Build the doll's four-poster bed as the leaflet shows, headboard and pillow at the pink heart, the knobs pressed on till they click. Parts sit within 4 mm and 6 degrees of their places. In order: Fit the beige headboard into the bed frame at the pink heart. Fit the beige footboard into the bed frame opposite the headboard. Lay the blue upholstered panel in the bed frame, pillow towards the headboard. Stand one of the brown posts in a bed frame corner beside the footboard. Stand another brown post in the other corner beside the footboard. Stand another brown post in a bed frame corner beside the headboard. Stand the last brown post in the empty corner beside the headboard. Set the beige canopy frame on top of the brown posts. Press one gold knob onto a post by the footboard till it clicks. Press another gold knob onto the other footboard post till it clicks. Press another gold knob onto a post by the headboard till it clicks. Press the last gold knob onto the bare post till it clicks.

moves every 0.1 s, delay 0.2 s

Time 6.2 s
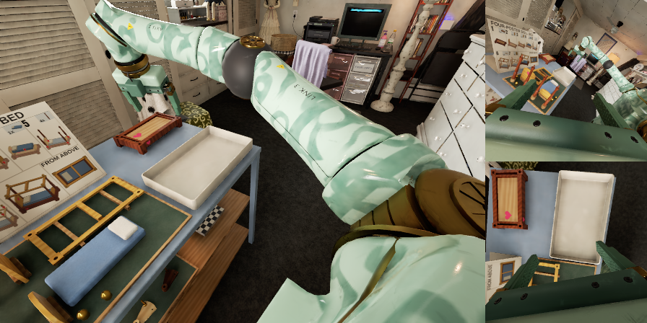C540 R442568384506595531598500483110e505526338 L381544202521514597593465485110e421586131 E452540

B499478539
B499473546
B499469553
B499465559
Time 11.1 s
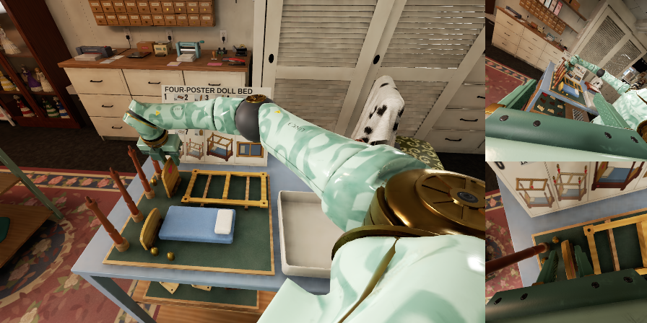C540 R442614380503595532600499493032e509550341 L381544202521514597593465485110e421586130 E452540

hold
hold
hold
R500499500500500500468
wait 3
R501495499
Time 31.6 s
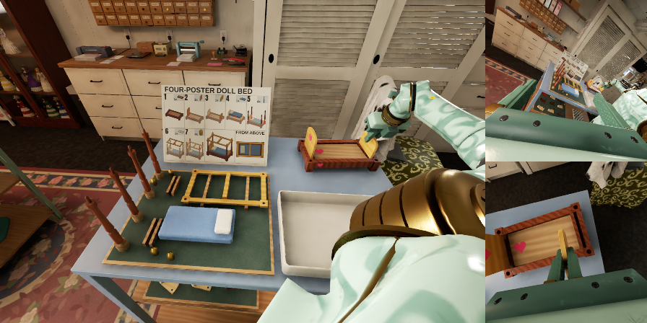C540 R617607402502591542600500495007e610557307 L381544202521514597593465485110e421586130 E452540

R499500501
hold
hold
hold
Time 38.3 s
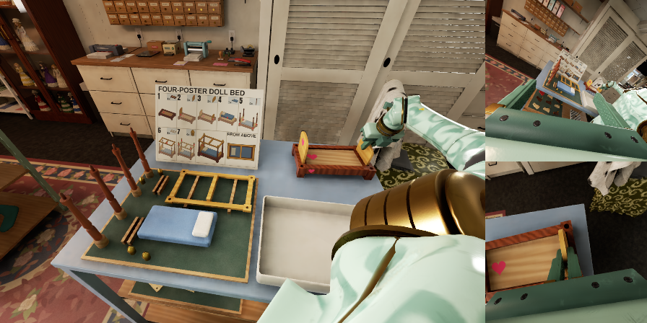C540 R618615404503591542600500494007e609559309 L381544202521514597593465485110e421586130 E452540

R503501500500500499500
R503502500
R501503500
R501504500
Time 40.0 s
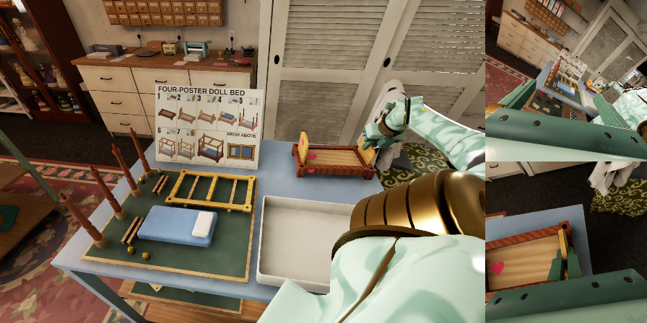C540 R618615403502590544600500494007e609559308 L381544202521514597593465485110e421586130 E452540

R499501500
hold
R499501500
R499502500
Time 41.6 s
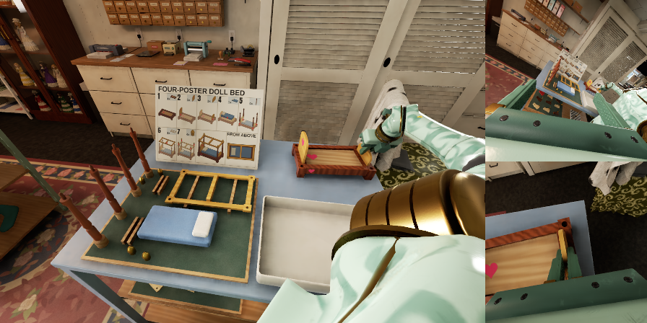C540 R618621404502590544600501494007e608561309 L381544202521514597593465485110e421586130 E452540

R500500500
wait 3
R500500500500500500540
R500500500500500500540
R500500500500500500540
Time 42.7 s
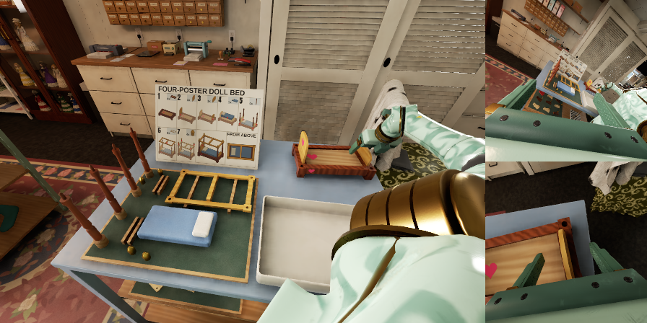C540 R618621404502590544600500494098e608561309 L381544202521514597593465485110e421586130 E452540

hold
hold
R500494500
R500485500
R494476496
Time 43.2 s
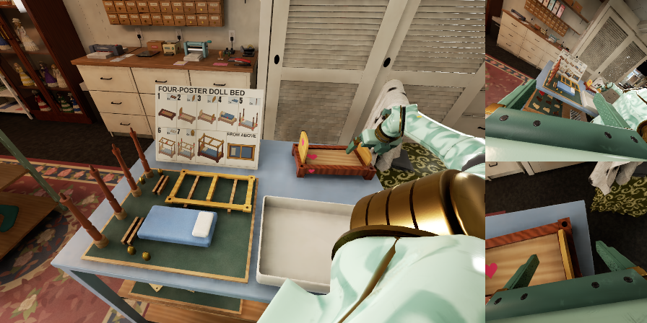C540 R618621404502590544600500494109e608561309 L381544202521514597593465485110e421586130 E452540

R484468492
R471472487500499500500e509493485
R458484482500497500500e508498484
R451494479499494500500e506501486
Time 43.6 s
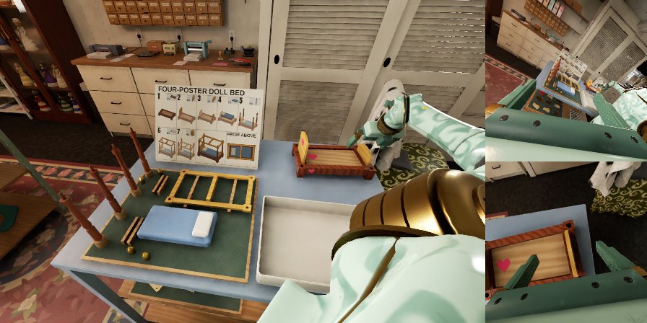C540 R615611402502590544600500494109e611557306 L381544202521514597593465485110e421586130 E452540

R448499477499490500500e504502490
R447501477498487500500e503501492
R446500477498484501500e502498496
R446500477498483501500e501500498
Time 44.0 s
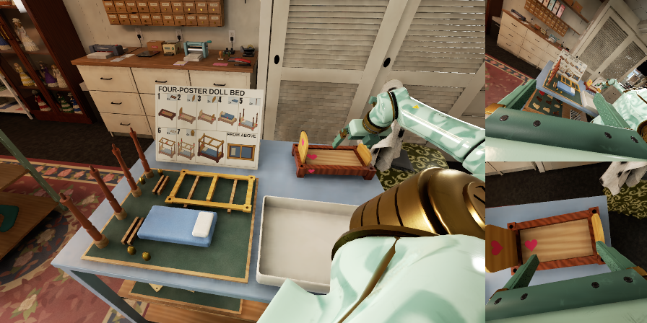C540 R595607394499590544600499503109e614557300 L381544202521514597593465485110e421586130 E452540

R446501476498483500500
R446501476498483500500
R446501476498482500500e497497509
R446500476499482500500e496499511
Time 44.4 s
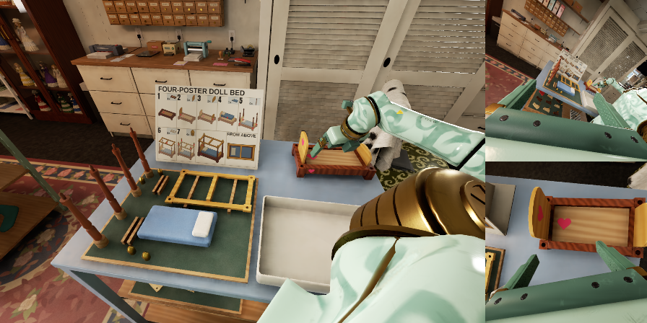C540 R572607384489591541596500526109e614556300 L381544202521514597593465485110e421586130 E452540

R447500476499483500500e493497516
R447500476498483500500e490496521
R446500476498483500500e487495525
R446500475499483500500
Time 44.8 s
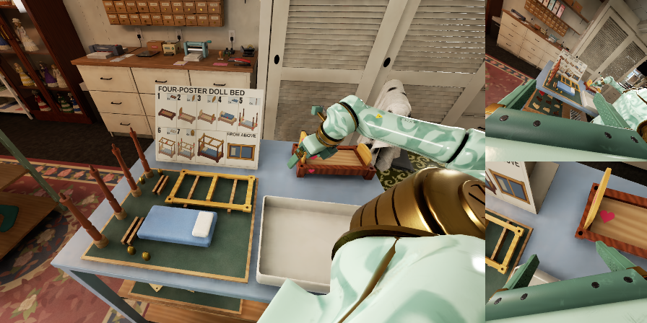C540 R549607374480592535587499550109e612554305 L381544202521514597593465485110e421586130 E452540

R447500475499483500500
R447500476499483500500
R447500476499483500500
R447500475499483499500
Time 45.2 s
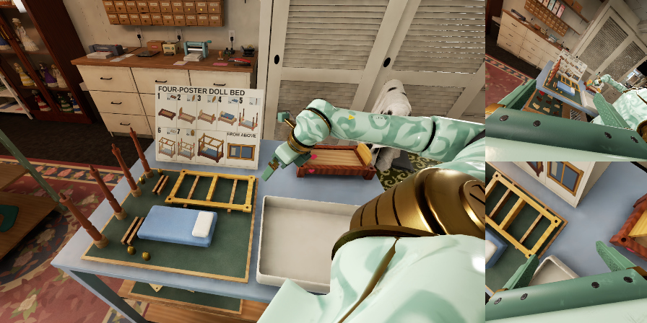C540 R526607364473592528572500570109e605551317 L381544202521514597593465485110e421586130 E452540

R447499475499482499500
R448499475499483500500
R448499476499483500500e452482531
R448499476499483499500e448479528
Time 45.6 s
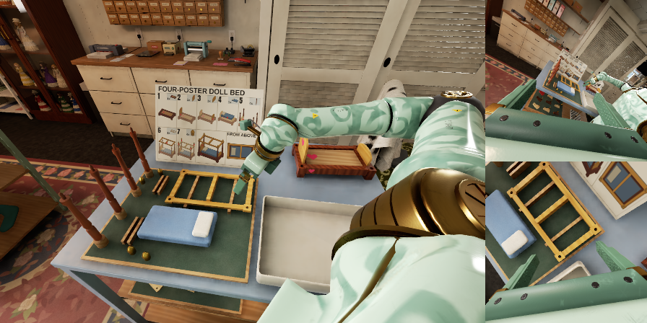C540 R503607353469593519552500586109e591544333 L381544202521514597593465485110e421586130 E452540

R448499476499483499500
R448502475499485500500
R449504476500487500500
R454512479500491500500
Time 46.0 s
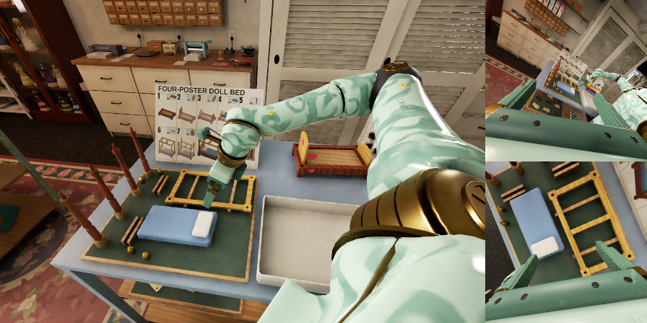C540 R481607343467594510529500596109e568536345 L381544202521514597593465485110e421585130 E452540

R460521482500495501500
R472525487500497501500
R486523494
R495515499
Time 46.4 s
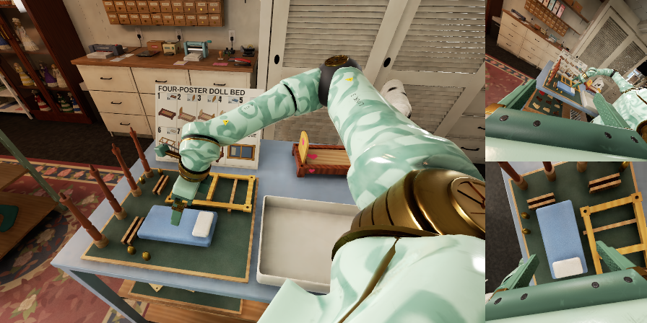C540 R461612334467594505515500599109e545536349 L381544202521514597593465485110e421585130 E452540

hold
hold
hold
hold
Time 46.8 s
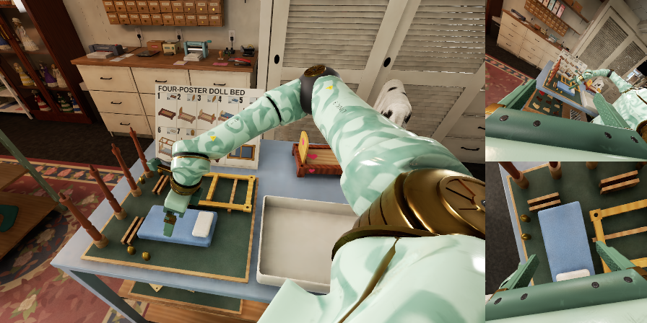C540 R457619332466594504514501599109e539539349 L381544202521514597593465485110e421585130 E452540

R501509500
R501518499
R501522499
R500522500501500500500e493508499
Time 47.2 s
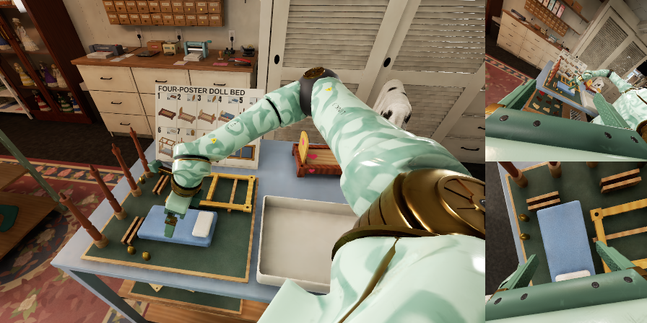C540 R457622332466594504514500599109e539540349 L381544202521514597593465485110e421585130 E452540

R500519500
R500513500
R501508499
hold
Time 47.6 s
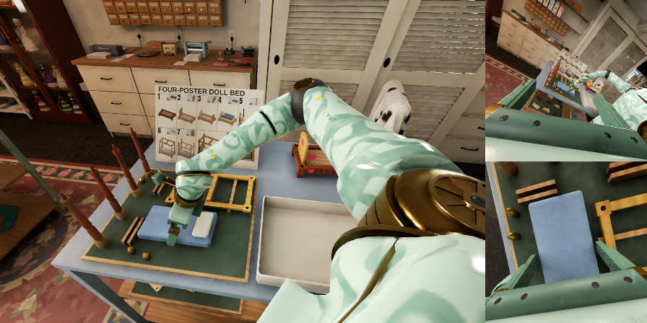C540 R457631332467594505514500599109e536545349 L381545202521514597593465485110e421586130 E452540

hold
R501494500
R501487500
R500478500
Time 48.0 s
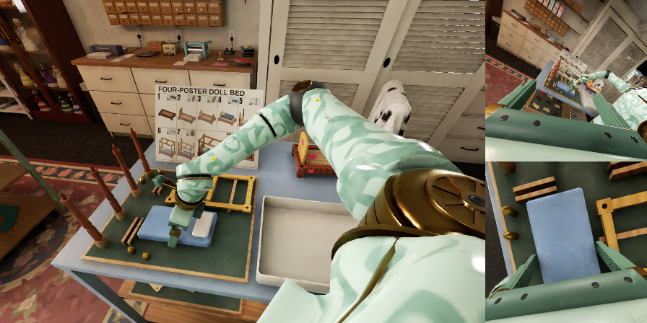C540 R457632332466594506514499599109e536546349 L381545202521514597593465485110e421586130 E452540

R500474500
R500477500
R501484500
R501492499
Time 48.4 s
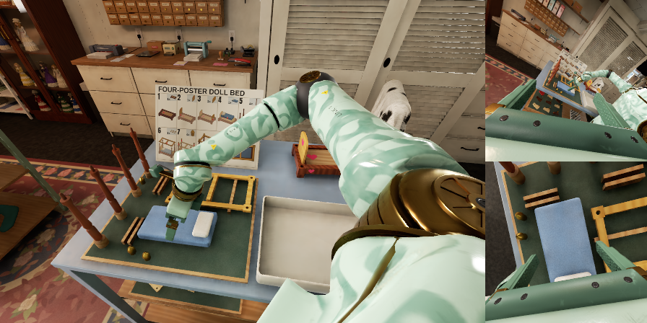C540 R457623332466594505514499599109e538542349 L381544202521514597593465485110e421586130 E452540

hold
hold
hold
hold
R500508500
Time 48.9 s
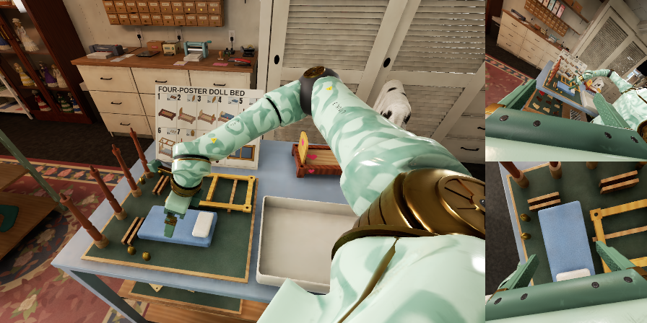C540 R457620332466594505514500599109e539540349 L381544202521514597593465485110e421586130 E452540

R500517500
R500521500
R500521500
R500518500e495507500
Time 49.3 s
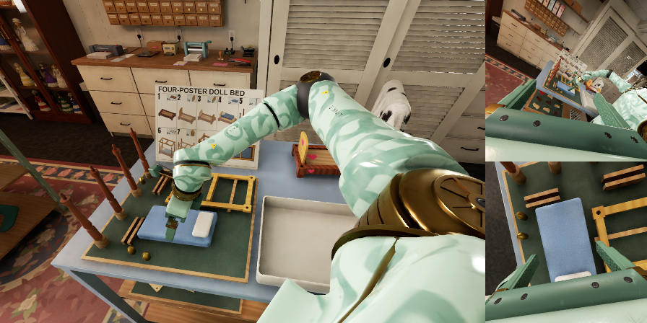C540 R457625332466594505514500599109e538542349 L381544202521514597593465485110e421586130 E452540

R501514500
R500507500
hold
hold
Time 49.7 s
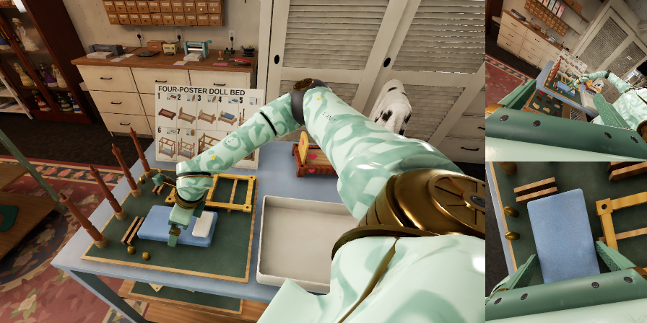C540 R457632332466594505514500599109e536545349 L381544202521514597593465485110e421586130 E452540

hold
R500500500499500500460
R500499500499500500460
R501500499500499500460
R501500499500499500490
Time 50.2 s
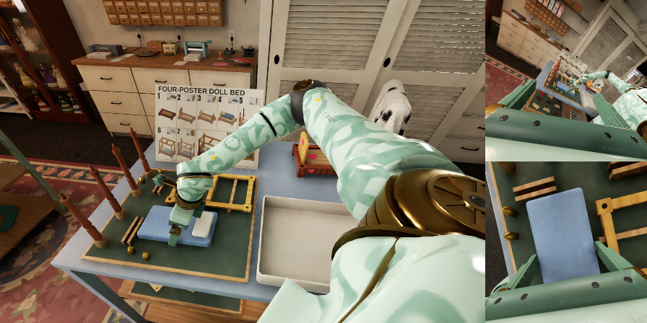C540 R457632332466594505514500599102e536545349 L381544202521514597593465485110e421586130 E452540

R500498499500500500490
R500491500500500500490
R500480501
R502466502500501500500
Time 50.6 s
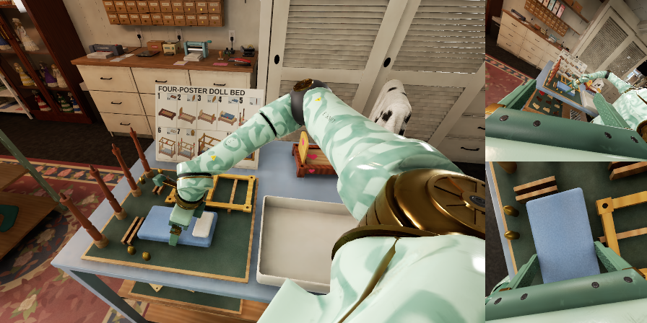C540 R457631332467594505514500599102e536545349 L381544202521514597593465485110e421586130 E452540

R505454503500503500500
R508450507500507500500
R511451510500512500500e519476498
R513458513500516500500e517479497
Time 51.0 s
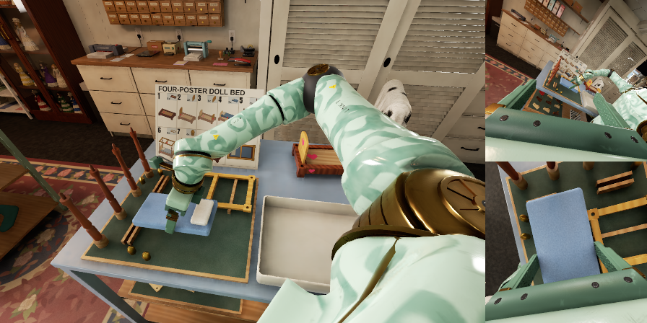C540 R458615333466594506517500599102e541539349 L381544202521514597593465485110e421586130 E452540

R515466515499518500500e518485497
R516474516499519499500e515489497
R517478517500519499500
R519482519500519500500
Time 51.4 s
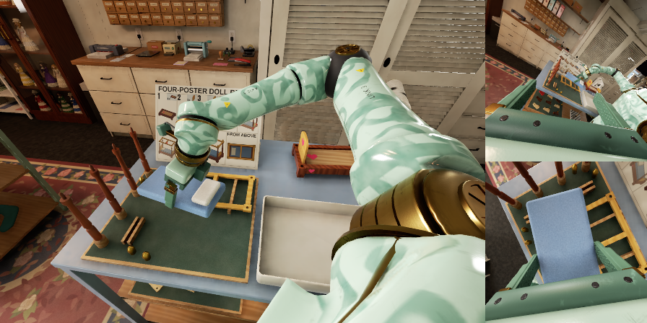C540 R463600338468594512537500593102e549530348 L381544202521514597593465485110e421586130 E452540

R521486520500519500500
R521488521500519500500
R522490521500519500500
R523493521500518499500
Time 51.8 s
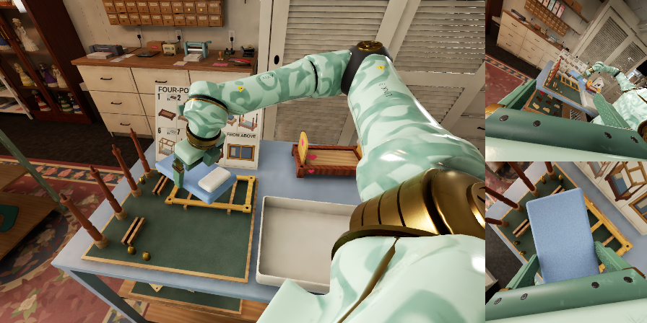C540 R471593346473594520561501579102e556529347 L381545202521514597593465485110e421586130 E452540

R523496522501518499500
R523498522501519500500
R523499522500519500500
R524499521500519500500
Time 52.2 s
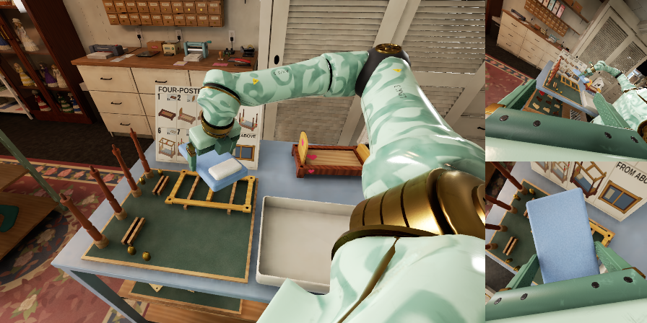C540 R482590357481594528583500556102e563530345 L381545202521514597593465485110e421586130 E452540

R525499520500519500500
R524499520500518500500
R524499519500518499500
R525500519500519499500
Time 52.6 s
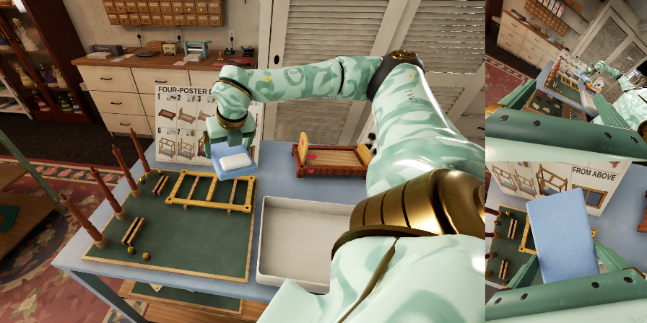C540 R493590366489594532595501531102e570532344 L381545202521514597593465485110e421586130 E452540

R526500518500519500500
R526499517500518500500
R526499516500518500500
R526499516501518500500
